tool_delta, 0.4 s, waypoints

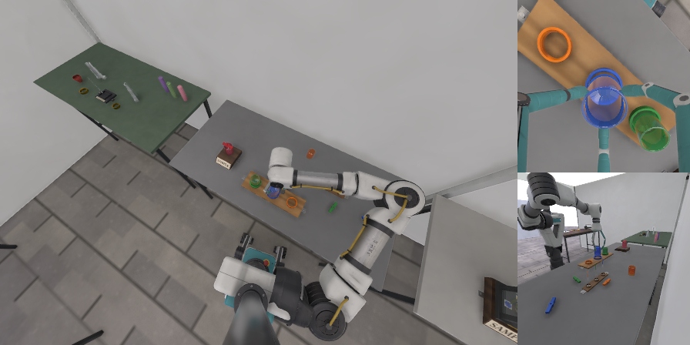R 78 842 304, 0 100 0, -95 0 33, 52, tips 0 -32 199, 29 17 199, -28 17 199. Base. Camera 940, 0 91 42, 100 0 0

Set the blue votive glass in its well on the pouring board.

R499500518500500500485t500510498i487492497m513492497 B500500500
